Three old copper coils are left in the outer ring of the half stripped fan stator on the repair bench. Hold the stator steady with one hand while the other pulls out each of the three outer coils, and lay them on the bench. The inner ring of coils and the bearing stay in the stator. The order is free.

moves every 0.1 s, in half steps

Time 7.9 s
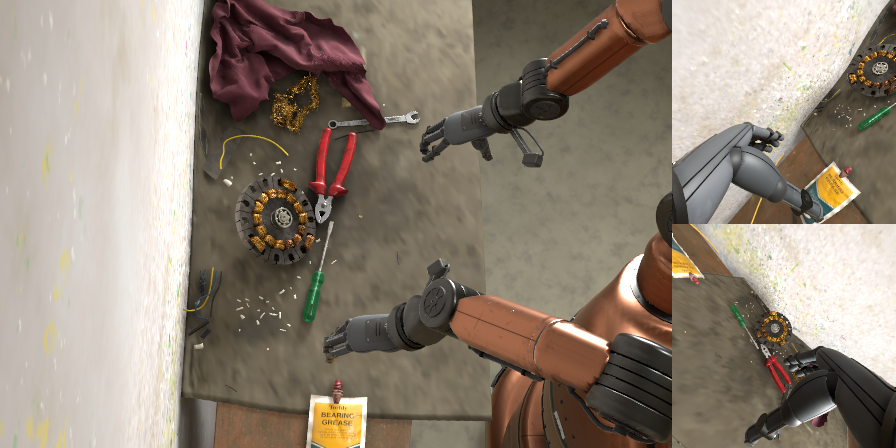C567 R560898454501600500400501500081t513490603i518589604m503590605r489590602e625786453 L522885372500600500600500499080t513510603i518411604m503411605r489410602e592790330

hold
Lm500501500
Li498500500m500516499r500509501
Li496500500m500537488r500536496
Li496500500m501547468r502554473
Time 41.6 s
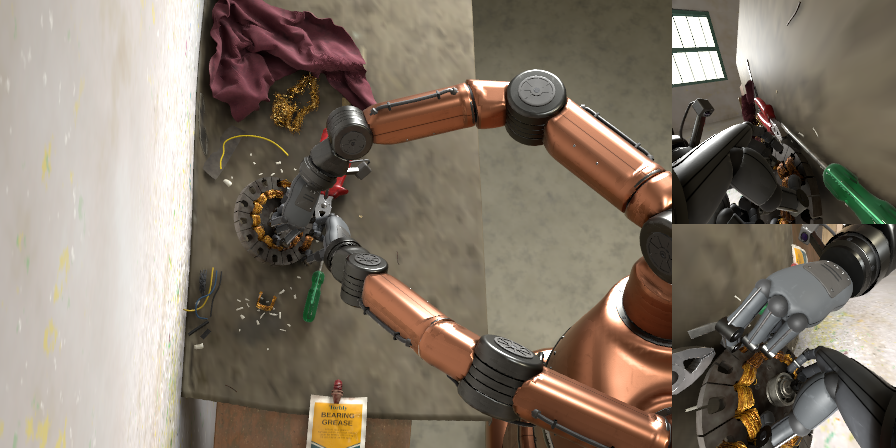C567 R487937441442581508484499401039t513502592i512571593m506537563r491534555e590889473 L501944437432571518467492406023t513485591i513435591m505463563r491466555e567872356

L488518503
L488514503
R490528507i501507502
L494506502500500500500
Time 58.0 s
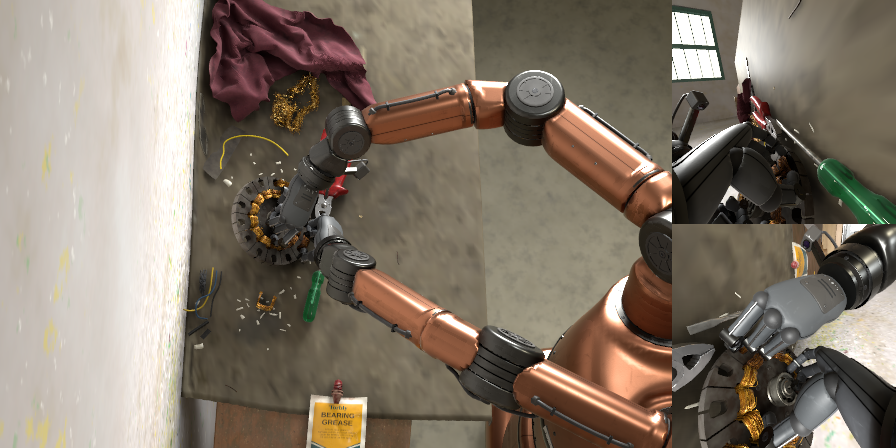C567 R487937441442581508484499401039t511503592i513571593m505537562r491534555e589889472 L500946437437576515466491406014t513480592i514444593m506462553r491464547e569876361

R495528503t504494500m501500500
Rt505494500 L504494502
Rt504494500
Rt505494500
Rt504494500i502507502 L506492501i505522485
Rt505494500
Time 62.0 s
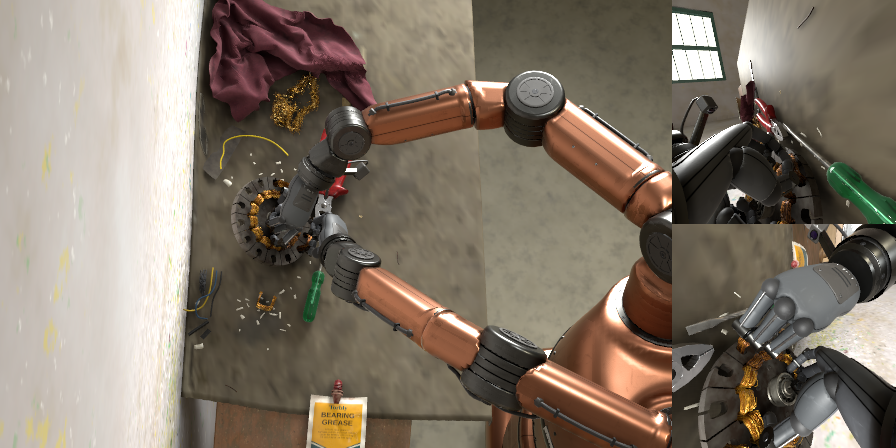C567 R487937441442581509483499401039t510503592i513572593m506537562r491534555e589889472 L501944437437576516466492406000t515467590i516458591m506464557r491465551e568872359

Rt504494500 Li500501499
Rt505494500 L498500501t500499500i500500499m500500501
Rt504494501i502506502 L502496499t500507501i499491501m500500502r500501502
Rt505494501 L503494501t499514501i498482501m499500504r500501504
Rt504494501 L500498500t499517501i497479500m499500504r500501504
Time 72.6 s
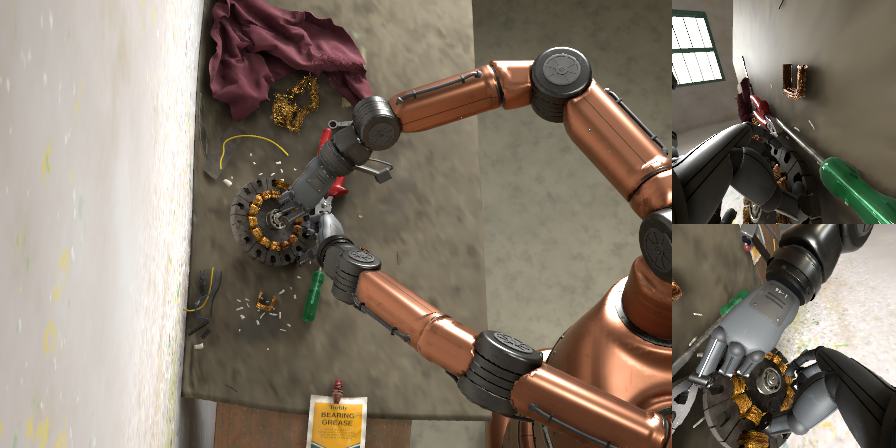C567 R492930445445583504454474415020t514517590i514563590m506536561r491534554e600884481 L499946438431571517466490406034t513493593i513430593m506464563r492466556e568876359

R502498521477526501500t500505500i500493499m500500498r500500498
R502498521476526499500t500496501i500503501m500500501r500500501e519498511 Lt502501500
R502498521476528499500i500503501e519494511 Lt503501500i500494502
R501498523477528501500e516486509
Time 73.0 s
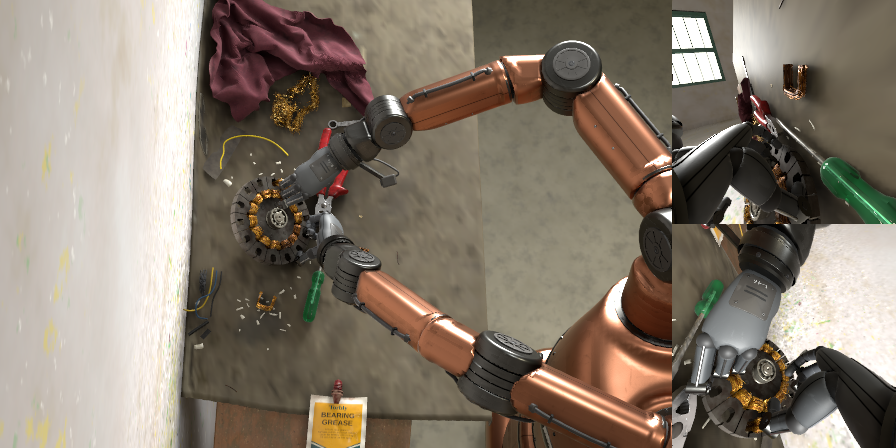C567 R493929449446584500438460432023t514515591i514564591m506536562r492534555e604884483 L499946438431571517466490406034t513493592i513429594m506464563r492466556e568876359

R501500523477528501500 Lt504501501
R498500523478526500500
R498504518477526498500
R498500518477528501500 Li500496501
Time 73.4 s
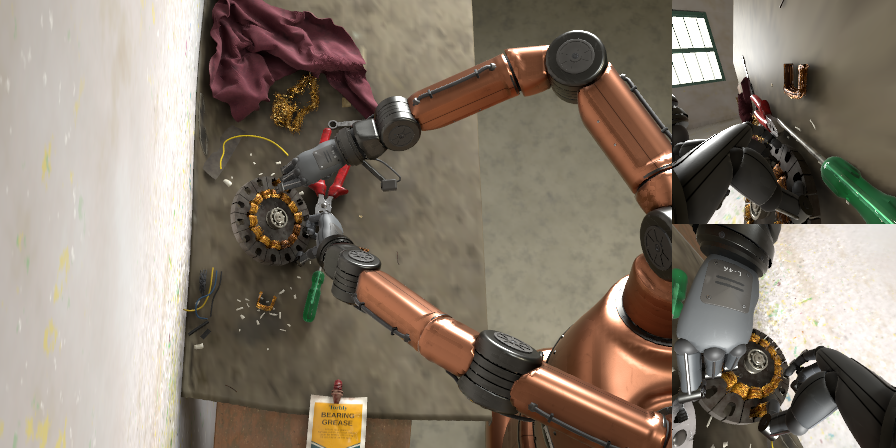C567 R493929454446584497426451454024t514514591i514564592m506536562r492534555e605877484 L499945438431571517466490406034t514493592i512428594m506464563r492466556e568876359

R498502518477528501500
R498502518476528499500 L494516499
R497504517476526499500 Lt503502501
R497504514478528500500
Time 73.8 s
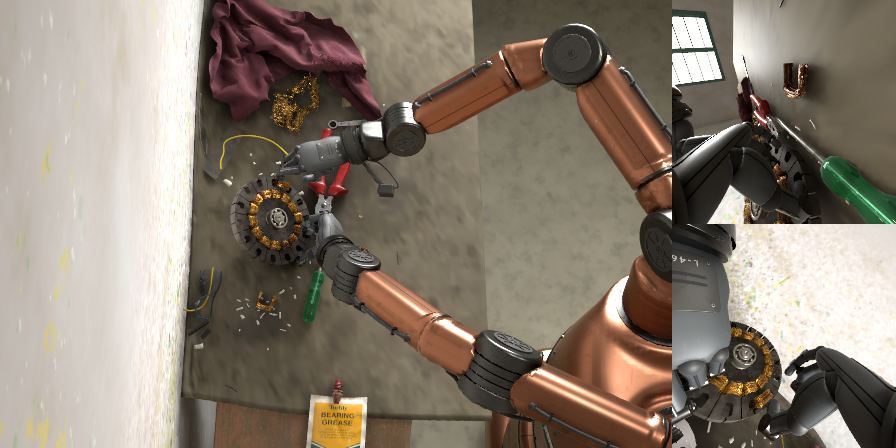C567 R493929457445583494420445476024t514514591i514564592m506536562r492534555e603868482 L498945438431571517466490406034t515493592i512427594m506464563r492466556e568876359

R496506512478528500500
R494506509477528501500 Li500496501
R493510507476526499500
R491510501478526500500 Li500497501
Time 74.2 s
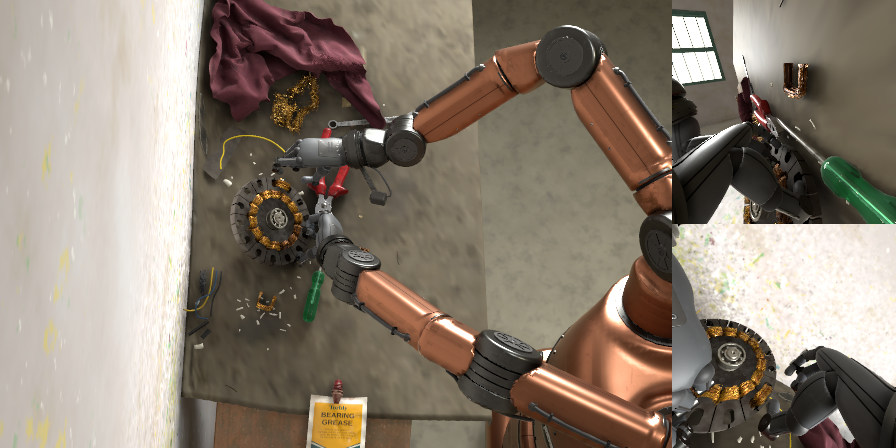C567 R492930459444582490417444506024t514514591i514564592m506536562r492534555e600864480 L498946438431571517467490406035t515493592i512428593m506464563r492466556e568876359

R492510498483522499500 Lt502502502
R494508499490514499500
hold
Lt502501501
hold
Li501496502
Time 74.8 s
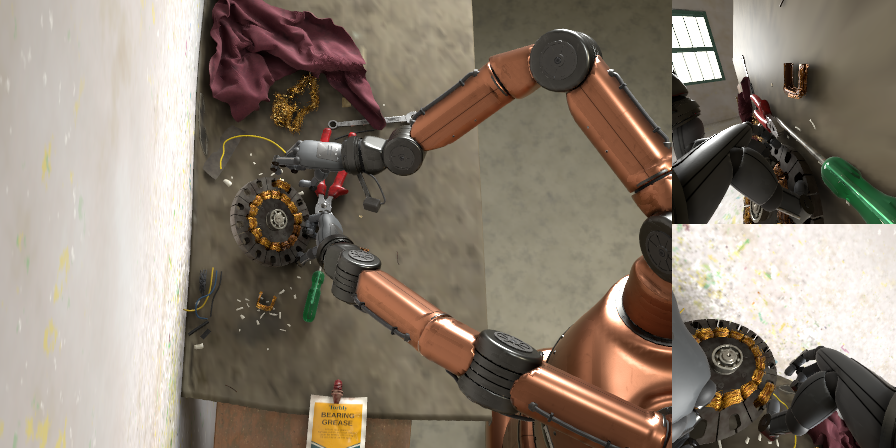C567 R491931458443581490418445516024t514514591i514564592m506536562r492534555e598863478 L498945438431571517467490406035t516493593i512428593m506464563r492466556e568876359

hold
R496502501
hold
R497504502
hold
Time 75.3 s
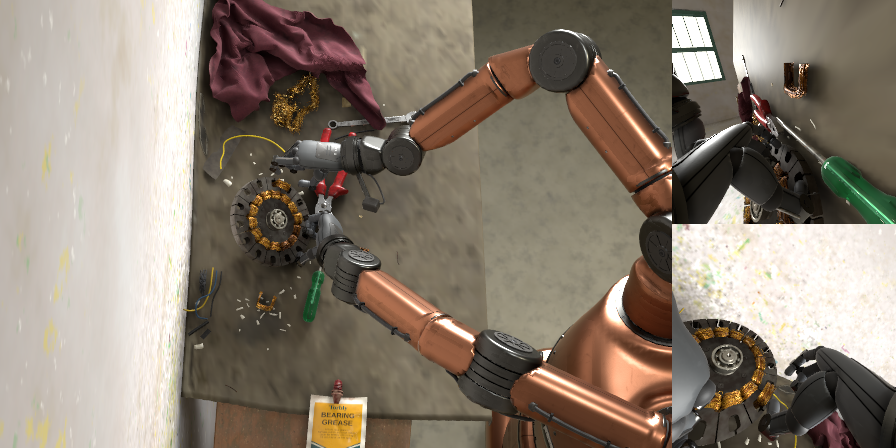C567 R491931458443581490418444516024t514514591i514564592m506536562r492534555e597864478 L498945438431571517467490406035t516493593i513428593m506464563r492466556e568876359

Li501497503
hold
R494510499
R490522499499500503500
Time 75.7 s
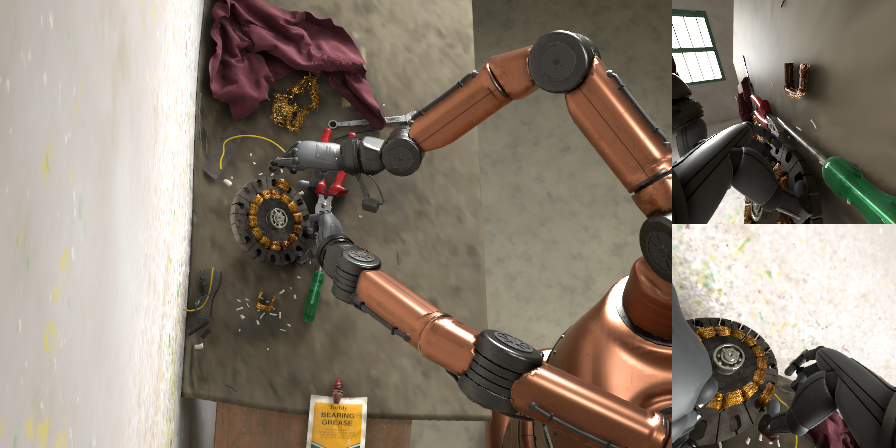C567 R491932458442581490419444516024t514514591i514564592m506536562r492534555e597864478 L499945438431571517467490406035t515493593i513428594m506464563r492466556e568876359

R486526500 Lt502501500
R486522504 Li500497501
R487518502
R489516502
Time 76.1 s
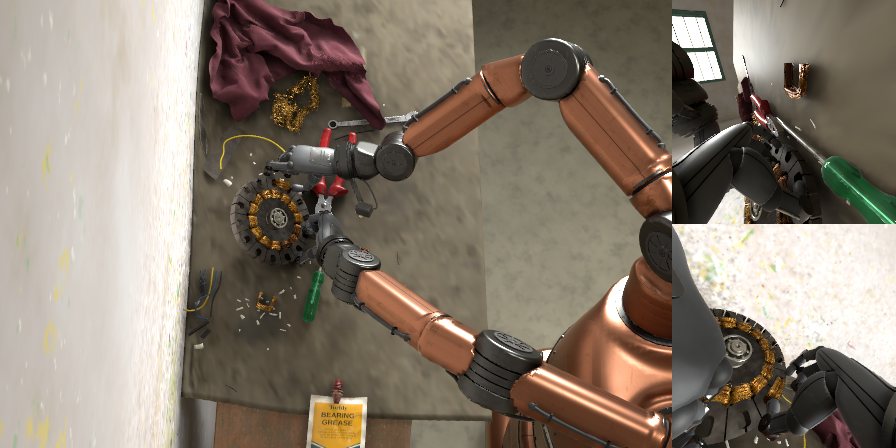C567 R488936459442581490419443516024t514514591i514564592m506536562r492534555e595870478 L498945438431571517466490406035t515493592i513428594m506464563r492466556e568876359

R492512503
hold
Ri499501500
hold
Ri499502500 Li500498501
Rt499500500
R497504502502500499500t499501500i499500501 Lt502502502
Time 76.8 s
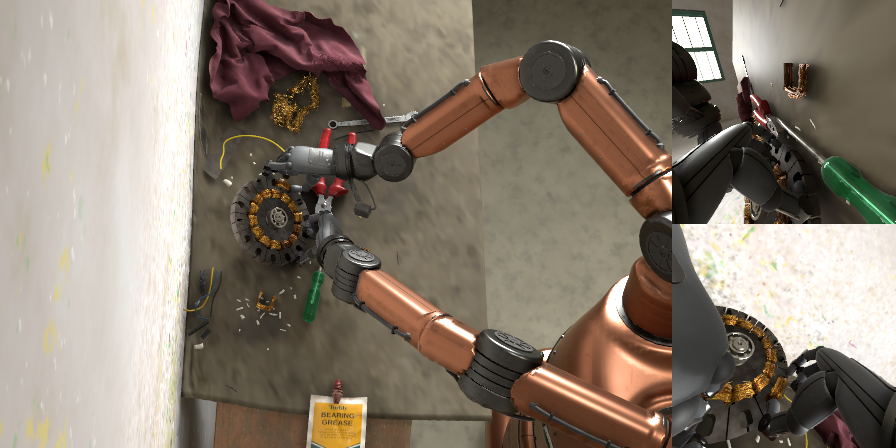C567 R488937459442581490419443516024t514514590i513565591m506536562r492534555e595871478 L498945438431571517467490406035t515493592i513428594m506464563r492466556e568876359

Rt500505500i500496501
Li500499501
R497506499i501495500 Lt503502502
Rt500498500i501495500
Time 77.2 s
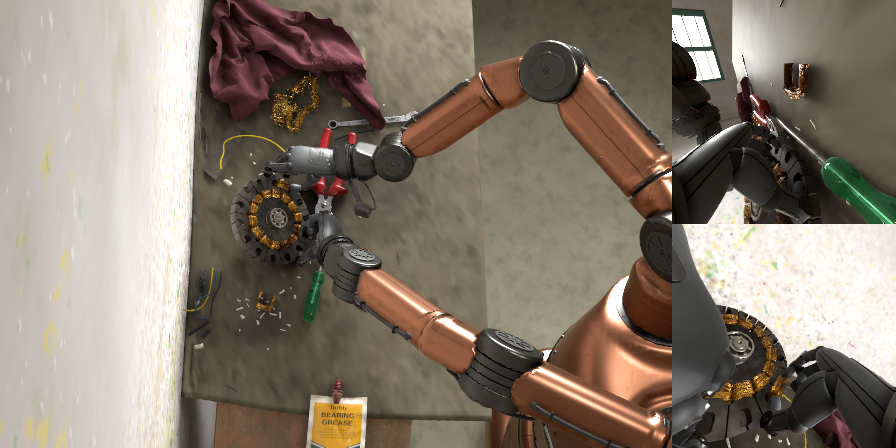C567 R488937459442581491419443516018t514517590i514560591m506536562r492534555e595871477 L499945438431571517467490406035t514493592i512428594m506464563r492466556e568876359

Ri501495500
Ri500495500
Ri500496500
Ri500496501
Rt500503500i501497499
Rm500500499r500500499
Rt500505499i500496498m500500498r500500498
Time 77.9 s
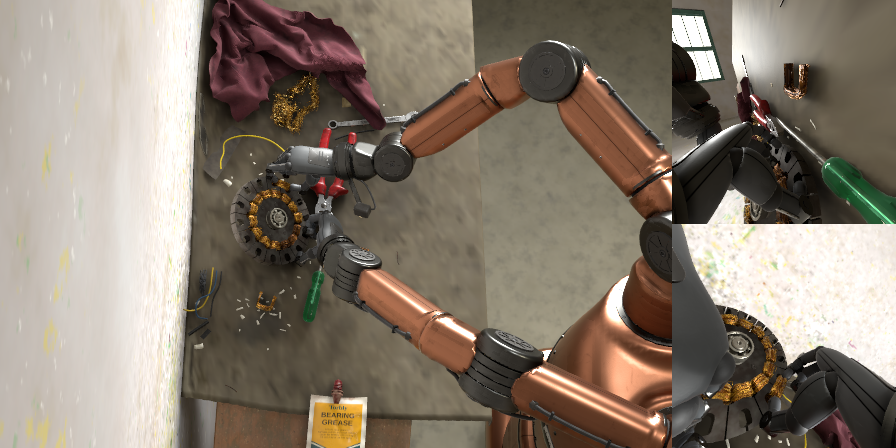C567 R488937459442581491419443516016t514517590i515555591m506536562r492534555e595870477 L499945438431571517467490406035t515493593i512428594m506464563r492466556e568876359

Ri500495498
Li501499501
Rm500500499
hold
R496504501 L501506497
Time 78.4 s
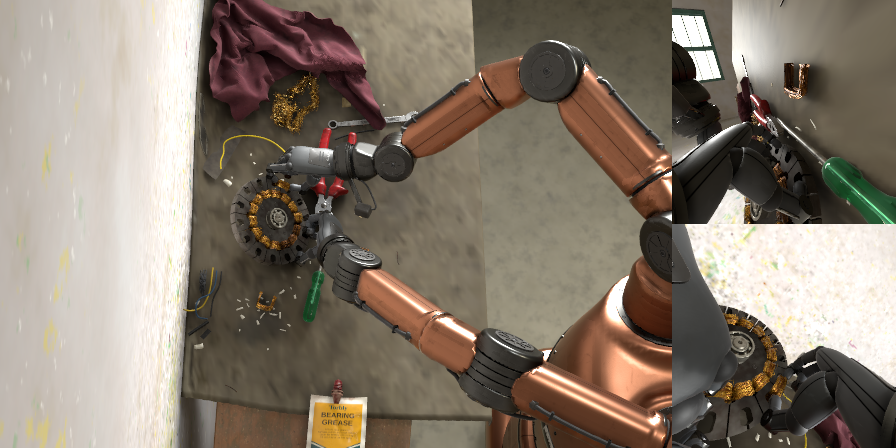C567 R488937459442581491419443516015t514518590i514555591m506536560r492534553e595870477 L499945438431571517467490406035t515493593i513428594m506464563r492466556e568876359

L508490497
L503474493504494499500t502502501i500501500
L489462483512484497500t498500500i499501499
R498498497 L479460476517476496500t496499499
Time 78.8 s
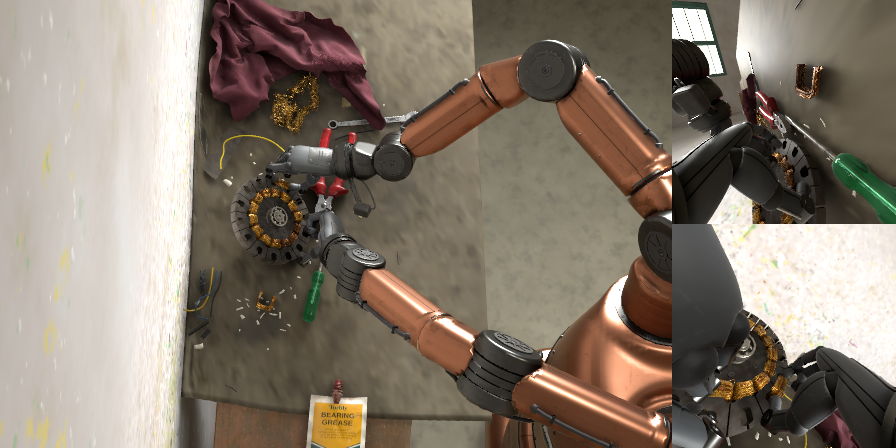C567 R488938459442581491419444516015t514518591i514555592m506536560r492534553e595871478 L498941436431571515472494404036t516495594i513428594m506464563r492466556e567870356

L480460473519472497500t496498499
L491464487519472497500
R498500497 L504472509517472496500
L499484532517474496500
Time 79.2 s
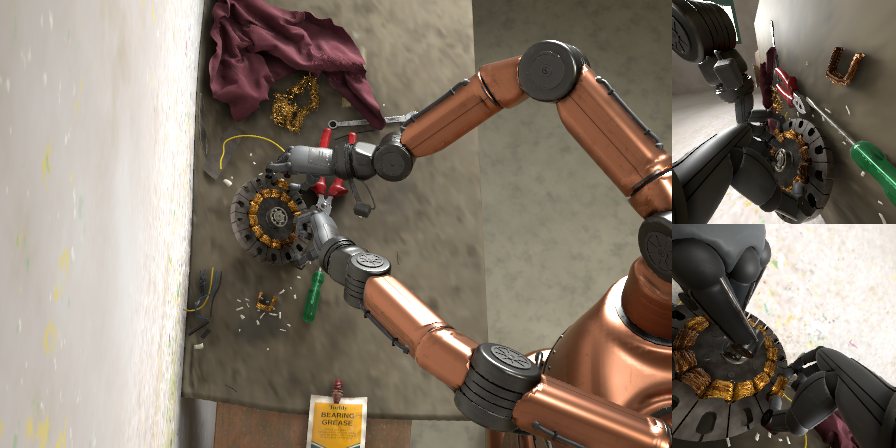C567 R488938459442581491419444516015t513518591i514555592m506536560r492534553e595870478 L496933434430571510493508401035t513493593i512428594m506464563r492466556e566864351

L479496545515476497500
Ri501494498 L465504542513480498500
L466508532512482499500
L472514519509488499500
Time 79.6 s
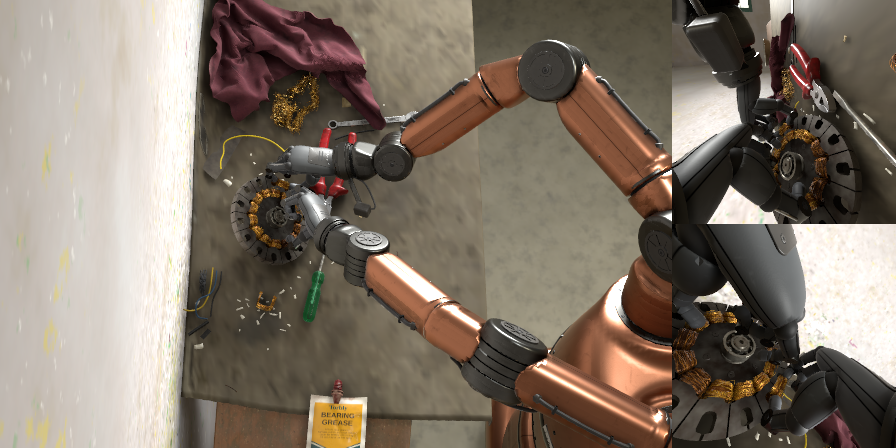C567 R488938459442581491419444516015t513518591i514555592m506536560r492534553e595870477 L490934442430571506509518402035t513493593i512428594m506464563r492466556e570872362

L478520510504494499500
L483520504
L489516502t501500500
L491520501
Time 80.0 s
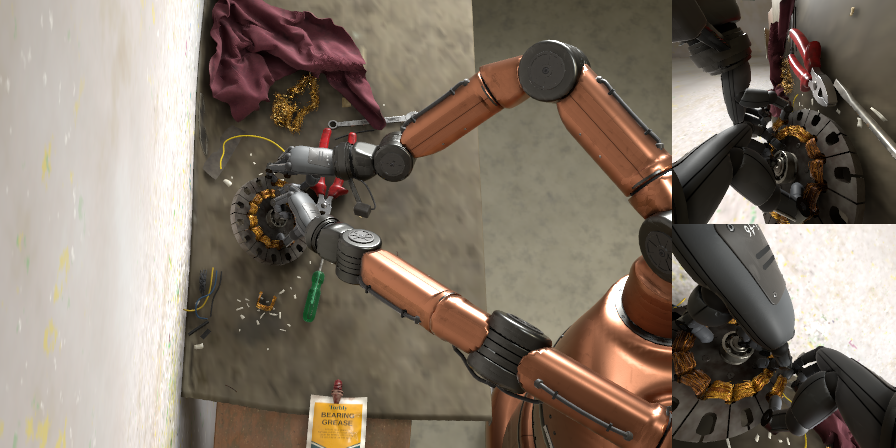C567 R488937459442581491419443516015t513518591i514556592m506536560r492534553e595870477 L487937443430571506512519403034t511492593i512428594m506464563r492466556e573880368

L493524500t503501500
Ri501493498m500500499r500501499 L491528497t504501500
Rt500503499i501492497 L491532497i500498501
Rt500504498r500501499 L492534496t505501501
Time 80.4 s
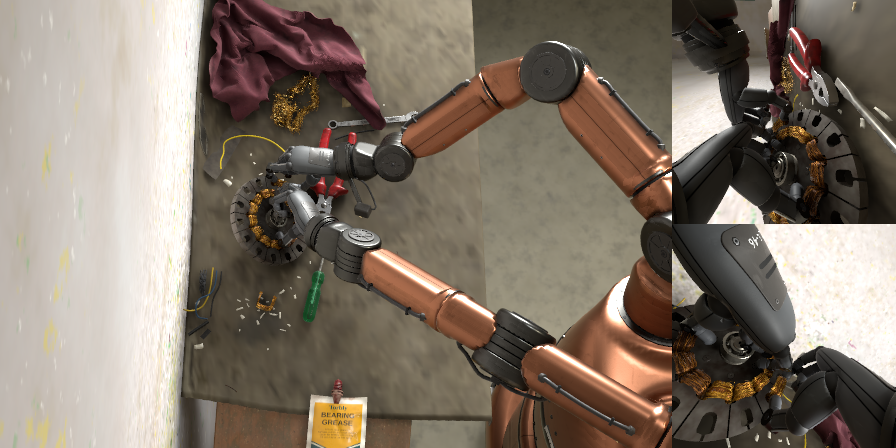C567 R488937459442581491419443516015t513519591i514556592m506537559r492534553e595871477 L486937444429571506511520403033t511493592i513431592m506464562r492466556e575884370

Ri502491496m500500499r500500499 Li500496502
Rt501505497i502490495 Lt506501502i500495502m499500500
Rr500500499 Li500494502
Rt501506497i502489494m500500499 Lt507501502i500493502
hold
Rt500507497i502487494r500500499 L493536493t508501502i500492502
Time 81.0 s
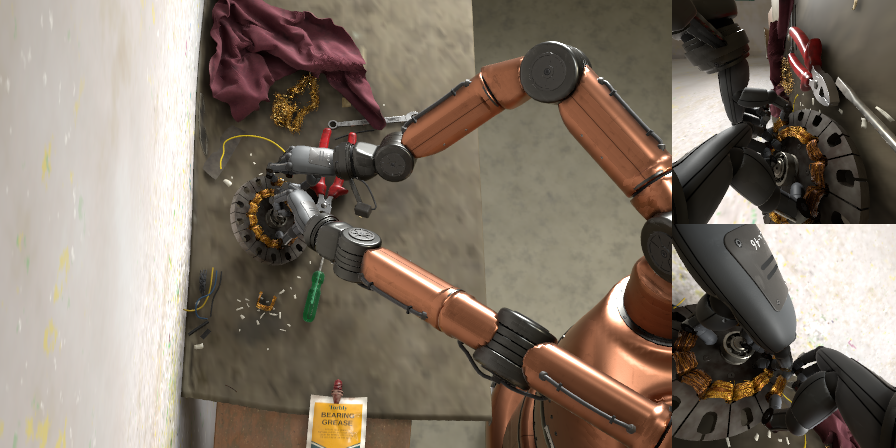C567 R488937459442581491419443516014t513520591i514556593m506537557r492535551e595871477 L486937444429571506511520403032t511493592i513432593m505464562r492466556e575884370

Rt501508496i503487493m500500499
Lt508501502i500491502
Rt501509496i503485492 Li500490503
Lt507501503
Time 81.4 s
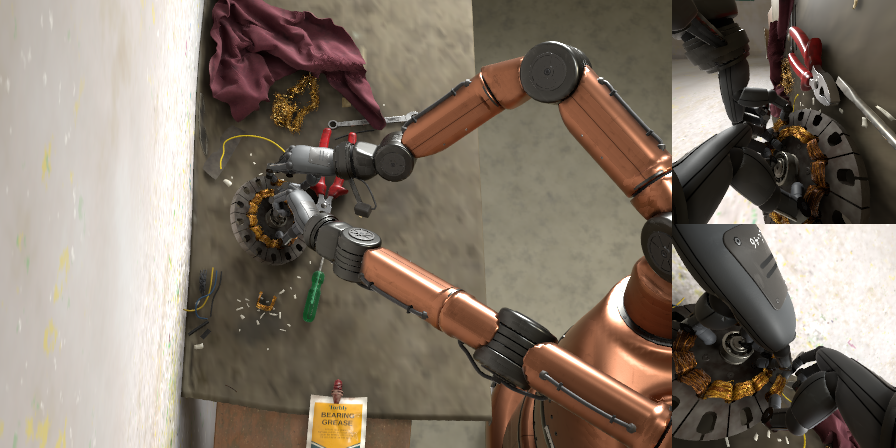C567 R488937459442581491419443516014t514520591i515556593m506537557r492535550e595871477 L486936444429570506511520403032t512493592i513431593m505464562r492466556e575885370

Rt500510495i502484491m500501499r500500499 Lt506501503i500489503
hold
Rt501512494i503483490r500501499 Li499488501
Lt506501502i499487501
hold
Rt502514494i504481489m500500499r500500499 Li499486501
Lt506501503
Rt502515493i504480488
Li499485500
Rt502516492i504480487m500500499
Rt502517491i504479486r500501499 Lt506502503i499484500
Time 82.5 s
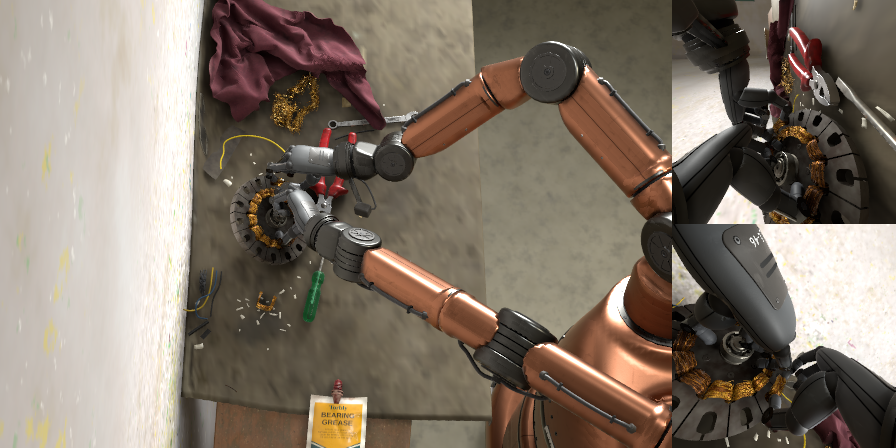C567 R488937459442581491419443516014t514520592i515556593m506538555r492535548e595871477 L486937444429571506511520403032t512492592i513431594m505464562r492466556e575885370

R496504498500498500500
Li499483500
R496504498t502518491i505478485m500500499
hold
Li500483499
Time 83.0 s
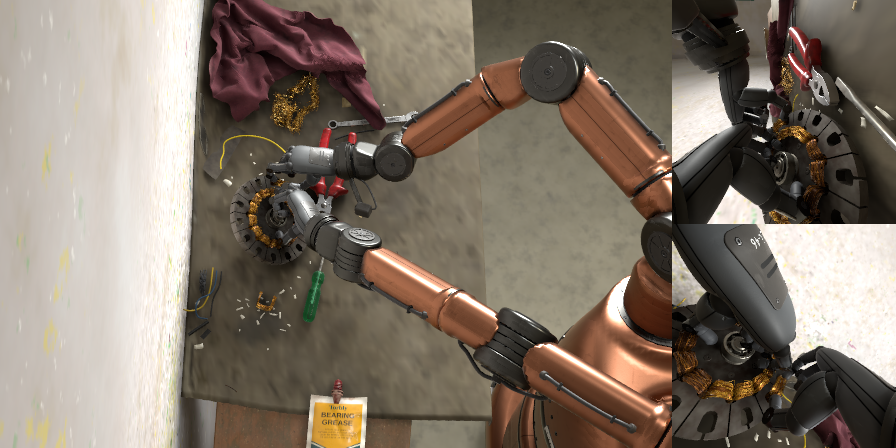C567 R488937459441581491419443515014t513520592i514556593m506538553r492536547e595871477 L486937444429571506511520403032t512492592i513430594m505464562r492466556e575884370

R496502501 L494534494t506503503
L494532494i500482499
Li499483499
R496500501 Lt505505502i499483499
R497500499
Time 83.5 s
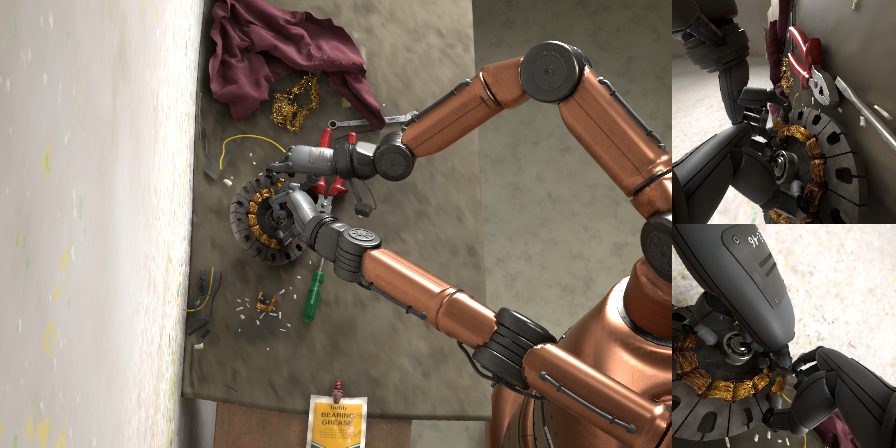C567 R488937459442581491419443515014t513520592i514556593m506538553r492536547e595871478 L486937444429571506512519403032t512491593i513429594m505464562r492466556e575883370

R498498501 Lt505506502
hold
R500496500
Lt505506503
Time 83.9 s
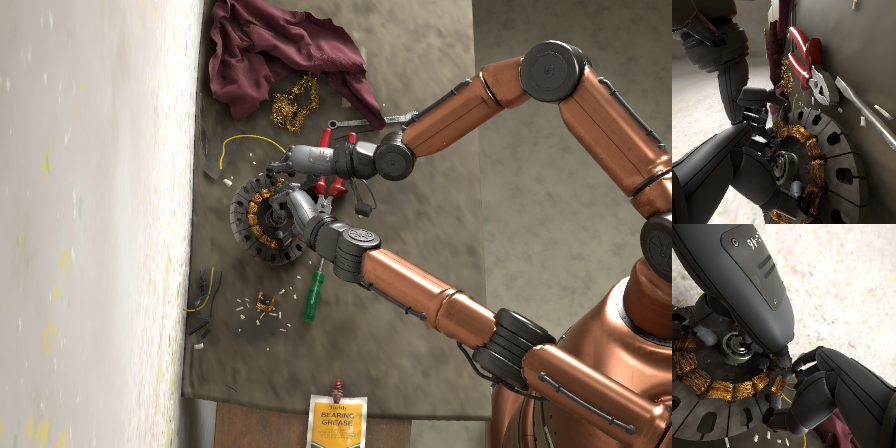C567 R488937459442581491419443515014t513520592i514556593m506538553r492536547e595871478 L486937444429571506511520403032t512492592i513429593m505464562r492466556e575884370

R500496500 Lt504506503
hold
Lt505507502i500482500
R502494499 Li500481500
Lt504507502
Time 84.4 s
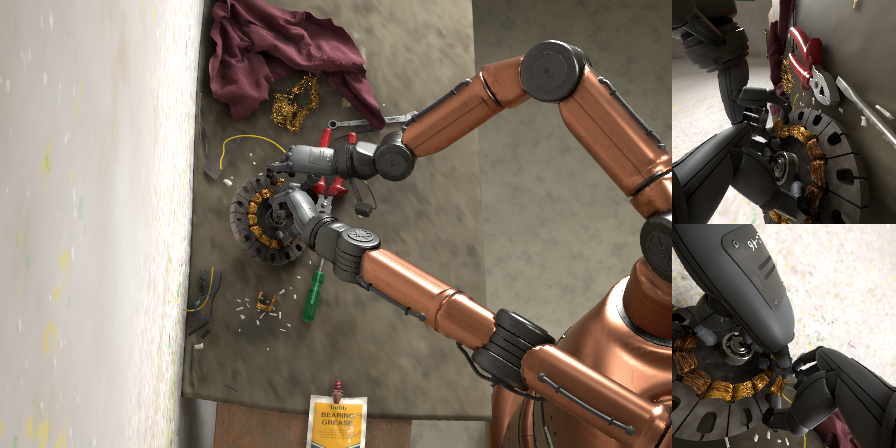C567 R488937459442581491419443515014t513520592i514555593m506538553r492536547e595870478 L486936444430571507511520403033t512492592i513430593m505464562r492466556e575884370

L496532493499500498500
R498500504t502516491i504481488r500500499
R498502504t502518490i505480487 L495532496t504508502
Rt502519490i505479486 Lt504509502i500483500
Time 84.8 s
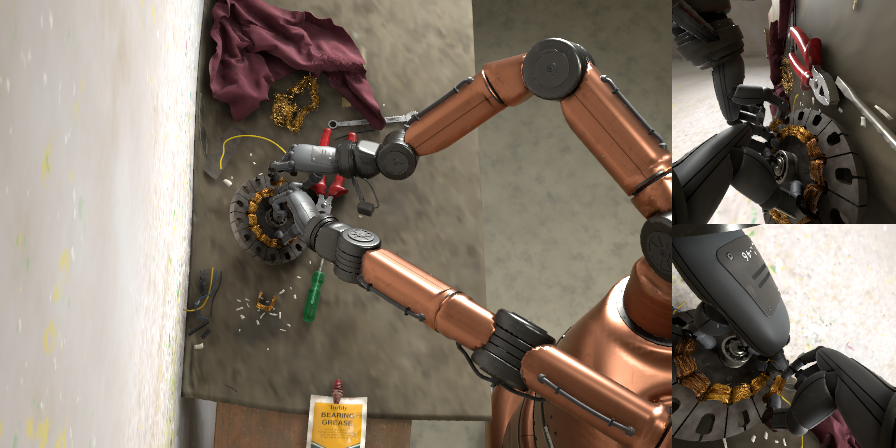C567 R489936459441581491419443515014t514520592i514555593m506538553r492536547e596869478 L486936444429571506511520403032t512491593i512427594m505464562r492466556e574883370

R497502502
R497502502 Lt505510502i500484500
hold
R498502501 Lt505511502
